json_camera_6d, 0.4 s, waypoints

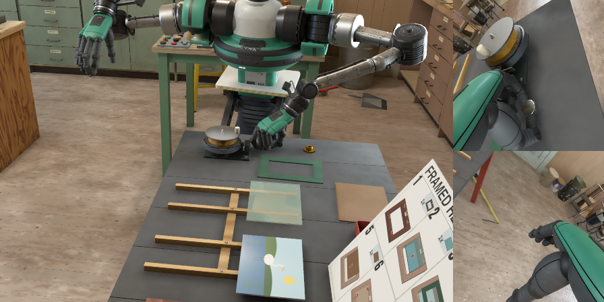R -353 -247 1346, -3 89 45, -28 43 -86, 96, tips 15 -12 123, 21 106 124, 4 106 125, -13 107 122, -28 104 102. L 124 -2 1438, -3 89 46, 96 -11 27, 10, tips 18 -30 106, 18 -64 108, 7 -45 62, -10 -43 56, -22 -41 51. Base. Camera 644, 3 -89 -45
{"right": {"position": [-0.353, -0.247, 1.346], "rotation": [0.958, 0.153, -0.241, -0.284, 0.428, -0.858], "gripper": 0.096, "thumb": [0.015, -0.012, 0.123], "index": [0.021, 0.106, 0.124], "middle": [0.004, 0.106, 0.125], "ring": [-0.013, 0.107, 0.122], "little": [-0.028, 0.104, 0.102]}, "left": {"position": [0.124, -0.002, 1.438], "rotation": [-0.287, -0.449, 0.846, 0.958, -0.111, 0.266], "gripper": 0.010, "thumb": [0.018, -0.030, 0.106], "index": [0.018, -0.064, 0.108], "middle": [0.007, -0.045, 0.062], "ring": [-0.010, -0.043, 0.056], "little": [-0.022, -0.041, 0.051]}, "base": [0.000, 0.000, 0.000]}

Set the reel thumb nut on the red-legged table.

{"right": {"position": [-0.353, -0.247, 1.346], "rotation": [0.958, 0.153, -0.241, -0.284, 0.428, -0.858], "gripper": 0.096, "thumb": [0.015, -0.012, 0.123], "index": [0.021, 0.106, 0.124], "middle": [0.004, 0.106, 0.125], "ring": [-0.013, 0.107, 0.122], "little": [-0.028, 0.104, 0.102]}, "left": {"position": [0.124, -0.002, 1.438], "rotation": [-0.287, -0.449, 0.846, 0.958, -0.111, 0.266], "gripper": 0.017, "thumb": [0.018, -0.023, 0.106], "index": [0.017, -0.070, 0.108], "middle": [0.007, -0.044, 0.063], "ring": [-0.010, -0.042, 0.056], "little": [-0.021, -0.041, 0.052]}, "base": [0.000, 0.000, 0.000]}
